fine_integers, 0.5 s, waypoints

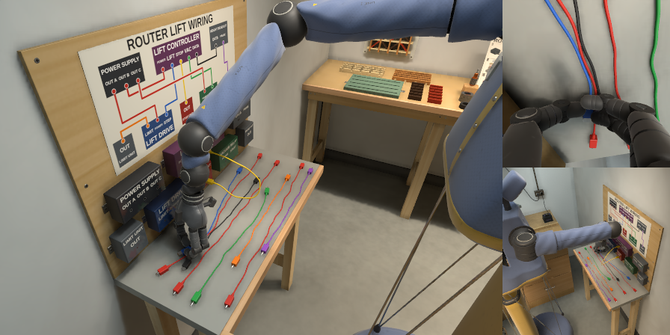R 773 171 10, 10 19 -98, -90 43 -1, 0, tips 0 -12 158, 15 1 153, -15 18 162. Base. Camera 335 681 768, 33 -74 -58, -91 -40 0
77343,17086,994,-15750,25012,1598,0,0,-1190,15794,1517,117,15258,-1517,1841,16213,0,0,0

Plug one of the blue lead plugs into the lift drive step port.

77284,17049,1113,-15764,25039,1553,0,0,-1280,15821,1517,137,15329,-1517,1934,16237,10,-2,1
